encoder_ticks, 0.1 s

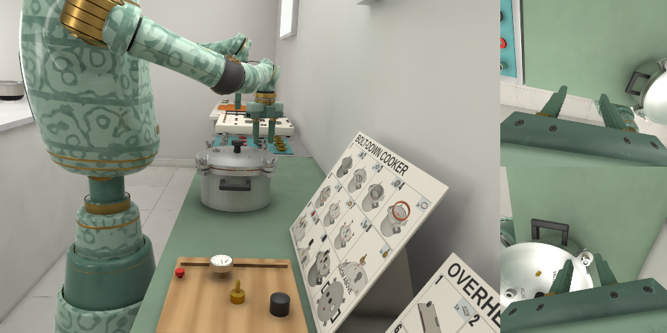R joints 70 -12 -75 57 96 -113 -4, 471 99 170, 1 0 -100, 97 26 1, 40. L joints 63 64 -58 113 122 -122 -100, 411 330 254, 0 0 -100, -13 -99 0, 60. Torso joints 414. Base. Camera 242 -1114 422, 15 95 -27, 99 -14 4
2846,1916,1193,2694,3145,763,2007,40,2767,2775,1384,3338,3431,659,909,60,414,0,0,2048

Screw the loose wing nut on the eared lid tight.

2833,1987,1187,2806,3169,734,2047,40,2766,2776,1385,3338,3430,660,906,60,414,0,0,2048
